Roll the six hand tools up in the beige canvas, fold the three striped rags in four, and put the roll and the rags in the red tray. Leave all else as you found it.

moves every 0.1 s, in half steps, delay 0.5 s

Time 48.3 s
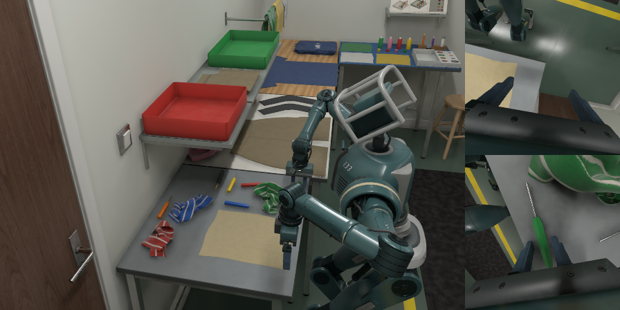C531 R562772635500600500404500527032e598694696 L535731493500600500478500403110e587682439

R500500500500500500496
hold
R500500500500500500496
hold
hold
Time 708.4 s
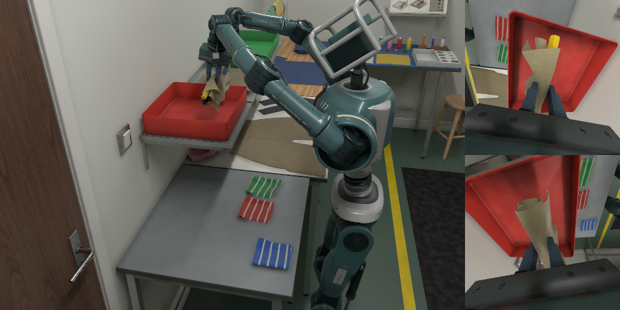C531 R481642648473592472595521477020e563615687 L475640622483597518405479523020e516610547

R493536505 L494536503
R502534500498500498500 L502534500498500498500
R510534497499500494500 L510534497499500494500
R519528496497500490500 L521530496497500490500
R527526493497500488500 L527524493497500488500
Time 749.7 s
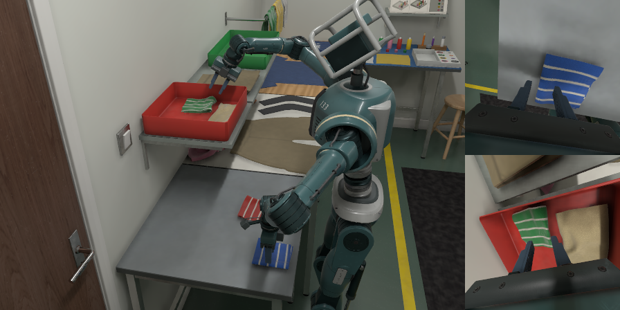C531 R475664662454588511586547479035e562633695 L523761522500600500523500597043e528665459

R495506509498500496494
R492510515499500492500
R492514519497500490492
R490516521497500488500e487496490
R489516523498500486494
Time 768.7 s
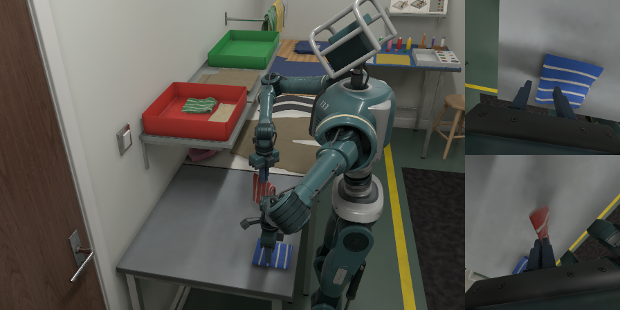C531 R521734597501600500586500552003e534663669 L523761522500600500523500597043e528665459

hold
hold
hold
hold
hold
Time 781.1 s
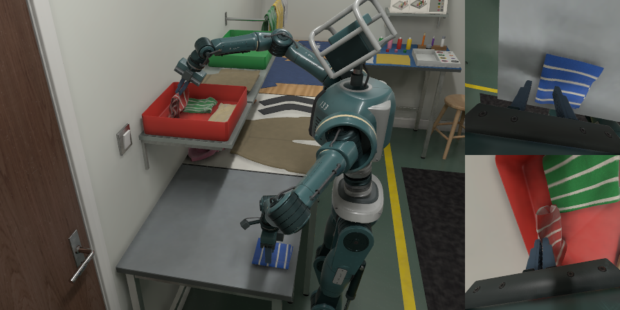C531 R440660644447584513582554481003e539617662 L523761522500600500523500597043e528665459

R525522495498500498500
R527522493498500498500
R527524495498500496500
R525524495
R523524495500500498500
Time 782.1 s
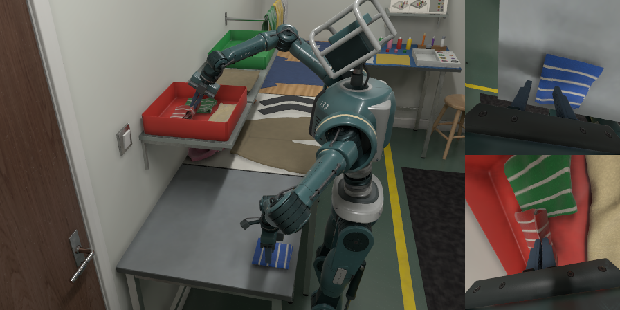C531 R453673641452587511585549480003e545615670 L523761522500600500523500597043e528665459

R504506500
hold
hold
hold
R502498498
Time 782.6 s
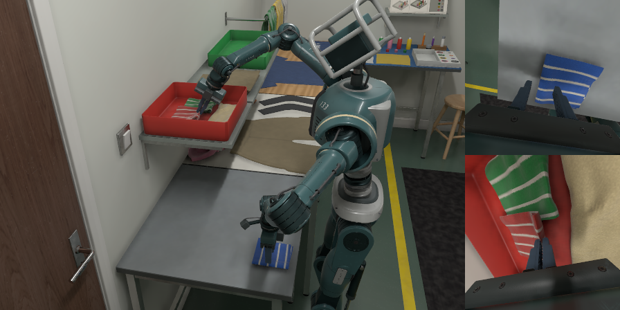C531 R459679640454588510586548480003e547615672 L523761522500600500523500597043e528665459

R502498498500502500510
R502498500500500500506
R504500498500500500510
R504500498
R504500498500500500512
R506500499
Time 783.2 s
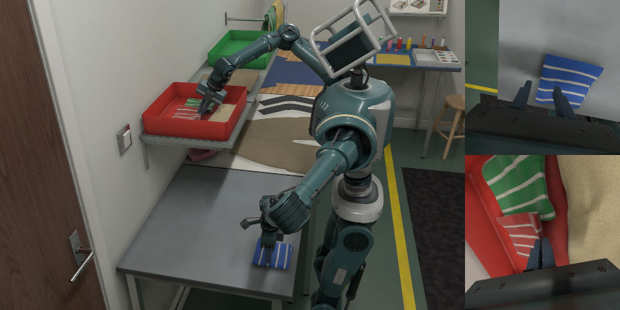C531 R460679639454588511586547480003e547615672 L523761522500600500523500597043e528665459

R506500499500500500506
R504498500
R502498500
R502500498
hold
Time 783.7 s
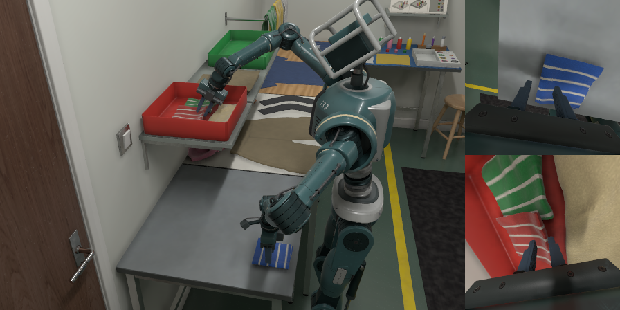C531 R461679639454588511586547480024e548614672 L523761522500600500523500597043e528665459

hold
hold
R502492500
R506484499500500500503
R510476499
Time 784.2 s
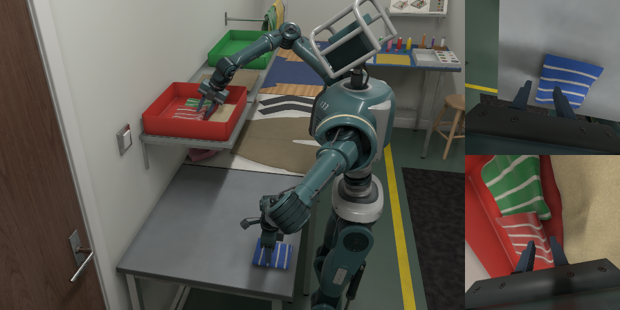C531 R462679639454588511586547480030e548614673 L523761522500600500523500597043e528665459

R512472499
R514466500
R516464502500500500503
R520464502500500498500
R522464503
R520462504498500496500
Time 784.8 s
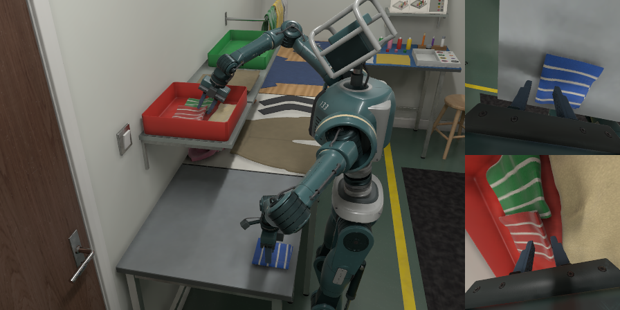C531 R463675639454588511586547480033e550612673 L523761522500600500523500597043e528665459

R519464506498500496503
R517468506e520484502
R518472504500500498500
R514478502
R508486503
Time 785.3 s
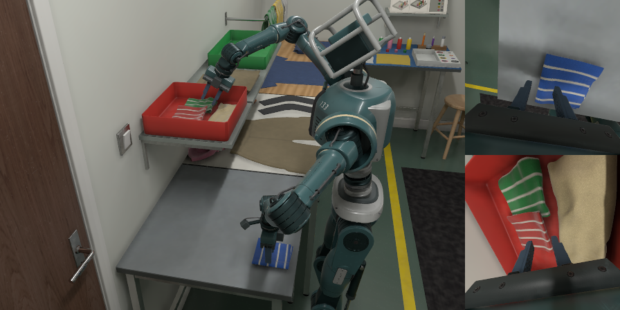C531 R469665639455589511586546480036e554608675 L523761522500600500523500597043e528665459

R504492502
hold
hold
hold
R510500503500500500503
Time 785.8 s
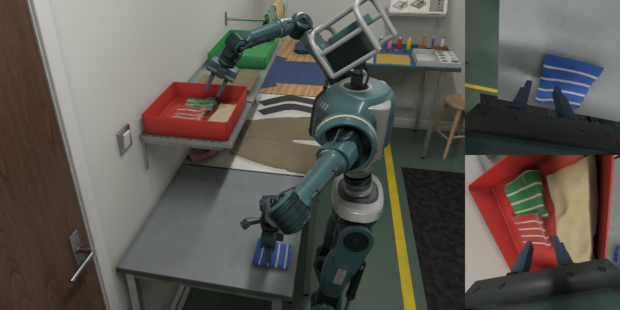C531 R473657640457590510587544479039e559605676 L523761522500600500523500597043e528665459

R521496507
R533492510
R543490515
R550490518
R554488518
R556488517
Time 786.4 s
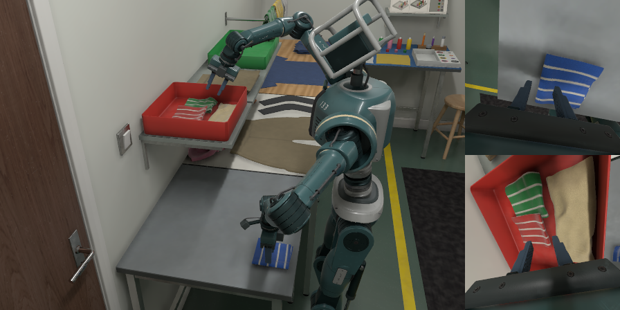C531 R474657641457590510587544479039e560605676 L523761522500600500523500597043e528665459

R556488517500502498504
R556488519
R554488518500500498505
R554488516
R556488517e541524531
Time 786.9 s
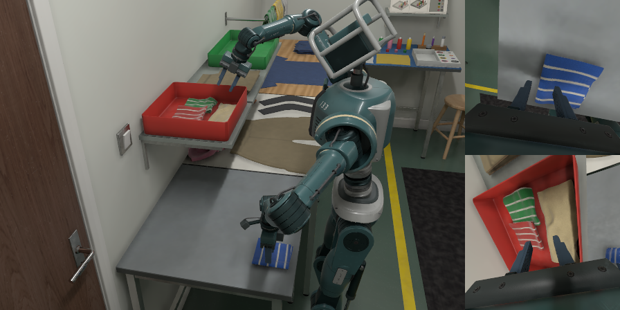C531 R486654645457590510587544479042e570604683 L523761522500600500523500597043e528665459

R556488519
R554488518
R551490516e533526524
R545490513500500500503e525532525
R533494512
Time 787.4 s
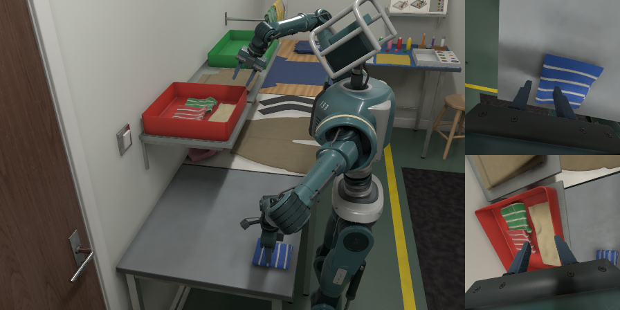C531 R502651649457590510587544479047e583606691 L523761522500600500523500597043e528665459

R523496509
hold
hold
R500500500
hold
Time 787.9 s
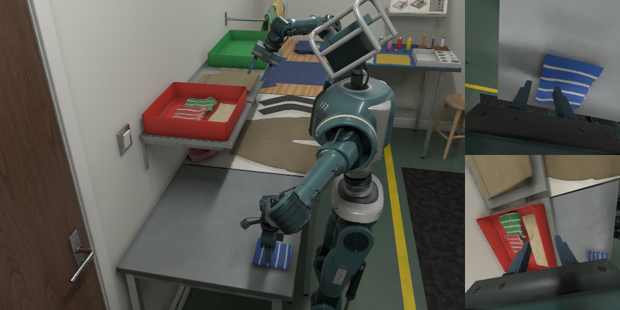C531 R516648654457590510587544479050e593614698 L523761522500600500523500597043e529665459

hold
L500502500
L500506500
L502510502
L502510502
L502510500
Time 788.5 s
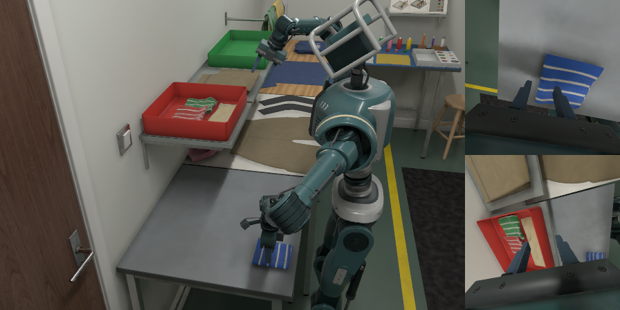C531 R519647655458590510587544479050e595616700 L523761522500600500523500597043e528665459

L502512500
L502512502
L500510502
L500510502
L500512500
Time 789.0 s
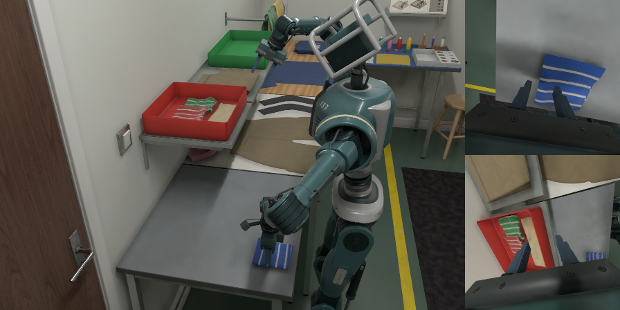C531 R519647655458590510587544479050e595616700 L523763522500600500523500597043e528666460

L502512500
L502510502
L500510502
L500512500
L500512500
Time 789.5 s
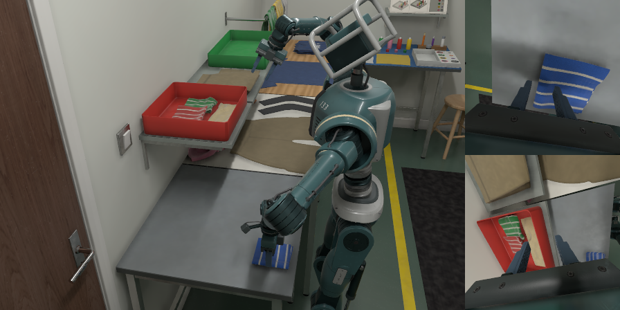C531 R519647655458590510587544479050e595616700 L523766523500600500523500597043e527668461

L502510500
L500510500
L500512500
L500512500
L500512500
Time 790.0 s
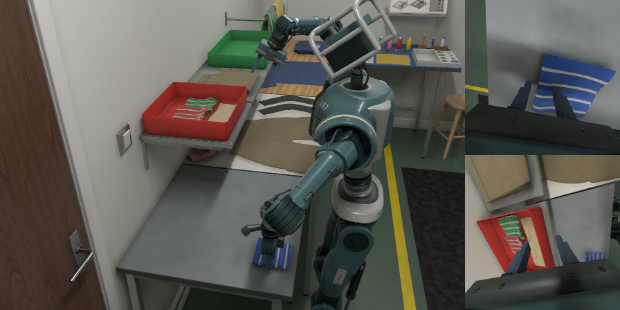C531 R519647655458590510587544479050e595616700 L524769523500600500523500597043e526669462

L500500500
hold
hold
hold
hold
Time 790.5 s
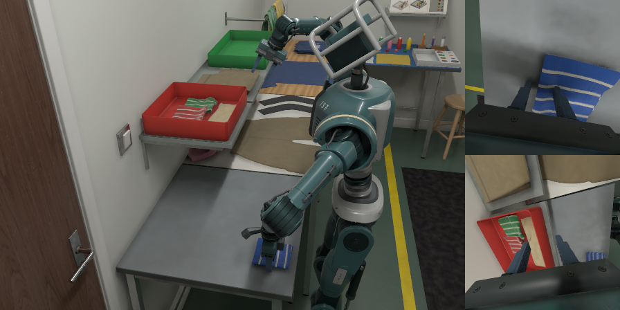C531 R519647655458590510587544479050e595616700 L524772523500600500523500597043e525671463

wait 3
L500502500
hold
L500504500500500500494
L500504502
L502502504500500500492
L502502504
L500504504498500500494
L502504504
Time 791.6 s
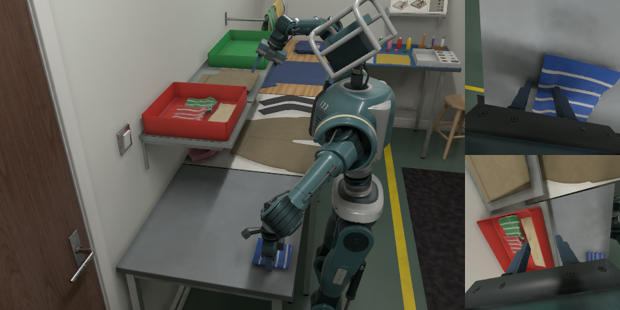C531 R519647655457590510587544479050e595616700 L524772523500600500523500597043e525671463

L502504502500500500491
L502504504500500500500
L500504502498500500497
L502504502
L502504504500500500493
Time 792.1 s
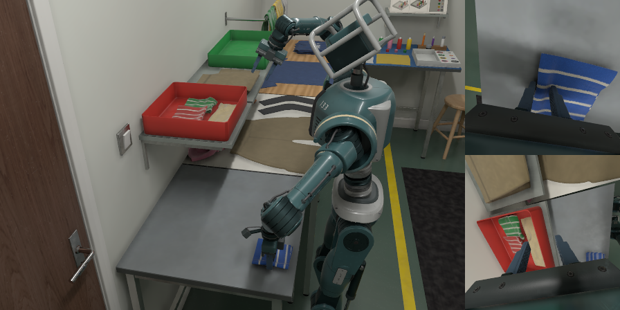C531 R519647655457590510587544479050e595616700 L524772524500600500523500597027e525672464

L501504506
L501502506
L501504506
L503504506500500500494
L503502506
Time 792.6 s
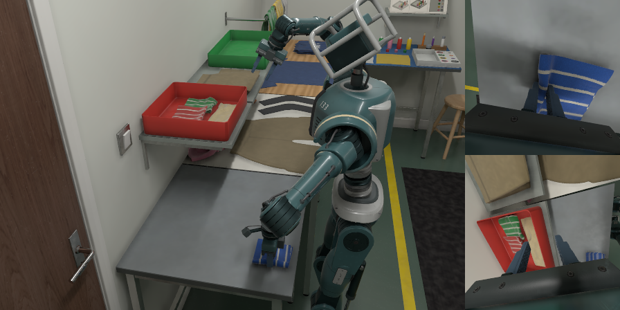C531 R519647655457590510587544479050e595616700 L524772526500600500523500597016e524672465

L503504506500500500495
L502504504500500500495
L502502502500500500495
hold
L502504500
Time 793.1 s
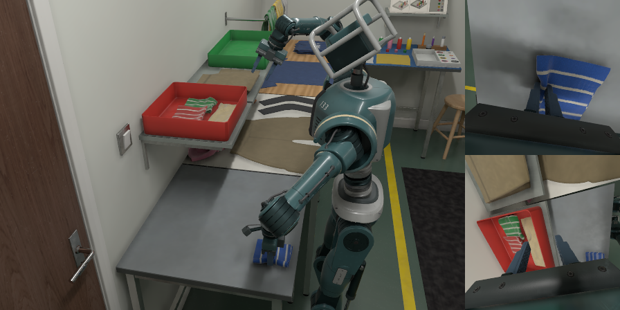C531 R519647655457590510587544479050e595616700 L524772527500600500523500597011e523673466

hold
hold
L500494502
L502488502
L502480504
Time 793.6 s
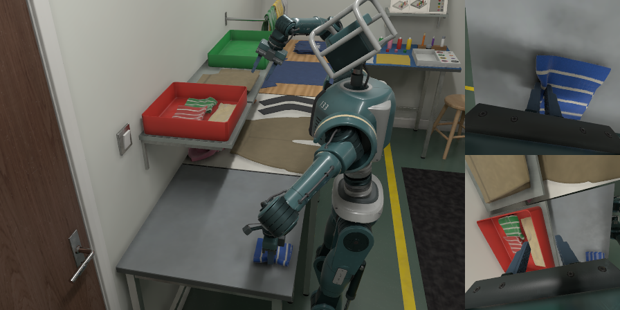C531 R519647655457590510587544479050e595616700 L525772528499600500523500597009e523673466

L501472506
L501464510498500498500
L501460512
L502462514500498500500
L502462516500494500500
L504464519500492500500
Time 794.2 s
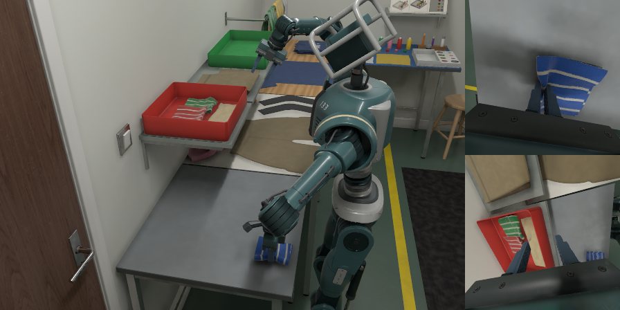C531 R519647655458590510587544479050e595616700 L525768529500600500523500597008e523673466

L501464522500492500500e484488512
L502468520500494500500
L502472518500494500500
L503480512
L501486508500498500500
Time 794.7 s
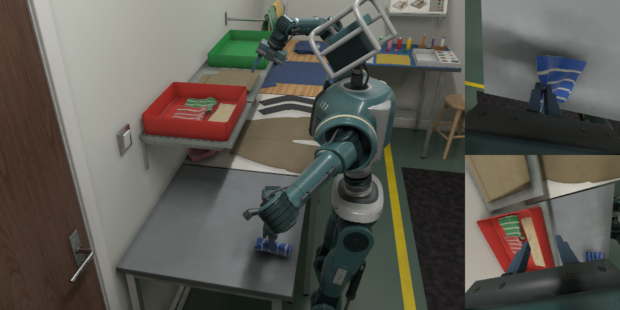C531 R519647655457590510587544479050e595616700 L526758532501600500520500598008e523669465

L500492504
L500498502
hold
hold
hold
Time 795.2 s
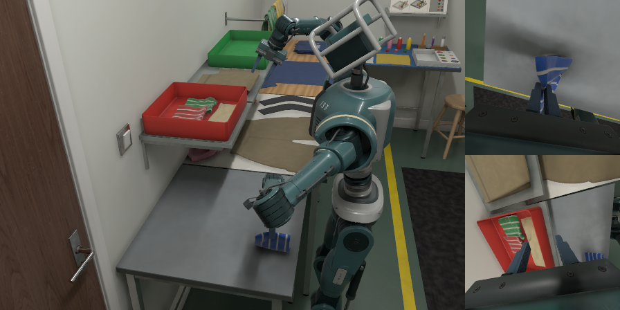C531 R519647655458590510587544479050e595616700 L526750537500600500515500599008e520667467

hold
L500492504500494500500
L499482510500488500500
L496474516500482500500
L494468517500476500500
L494464519500474500500
L493462521500470500500
L492466519502470500500
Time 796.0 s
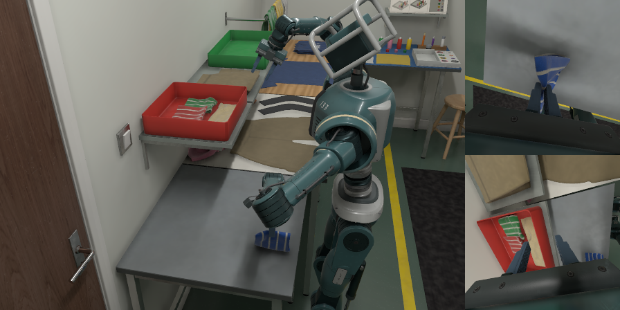C531 R519647655458590510587544479050e595616700 L526749537500600500513500599008e519667468

L492470517502470500500
L492472515500468500500
L492472515498468500500e484486514
L490474515500470500500
L490474515500470500500
